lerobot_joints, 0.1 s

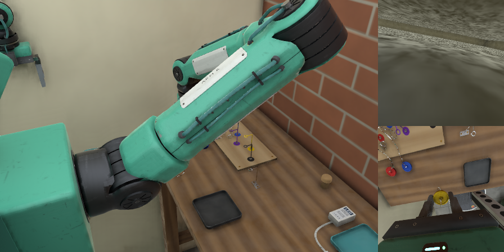R joints 20 132 -33 133 117 -60 108, 314 -482 157, 0 0 -100, -100 3 0, 38. L joints 100 7 -72 79 -84 111 -106, 576 -48 292, 0 0 -100, 0 -100 0, 110. Torso joints 571. Camera -412 -194 709, 78 -30 -55, -38 -93 -3
{"right_j1.pos": 20.4, "right_j2.pos": 131.9, "right_j3.pos": -33.2, "right_j4.pos": 133.2, "right_j5.pos": 117.0, "right_j6.pos": -60.4, "right_j7.pos": 107.8, "right_grip.pos": 35, "left_j1.pos": 100.0, "left_j2.pos": 7.0, "left_j3.pos": -71.8, "left_j4.pos": 78.6, "left_j5.pos": -83.6, "left_j6.pos": 110.9, "left_j7.pos": -105.6, "left_grip.pos": 100, "t1.pos": 570.6}

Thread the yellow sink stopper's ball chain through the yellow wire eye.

{"right_j1.pos": 21.7, "right_j2.pos": 133.1, "right_j3.pos": -24.2, "right_j4.pos": 131.6, "right_j5.pos": 123.7, "right_j6.pos": -68.0, "right_j7.pos": 101.2, "right_grip.pos": 29, "left_j1.pos": 100.0, "left_j2.pos": 7.0, "left_j3.pos": -71.8, "left_j4.pos": 78.6, "left_j5.pos": -83.5, "left_j6.pos": 110.9, "left_j7.pos": -105.6, "left_grip.pos": 100, "t1.pos": 570.1}
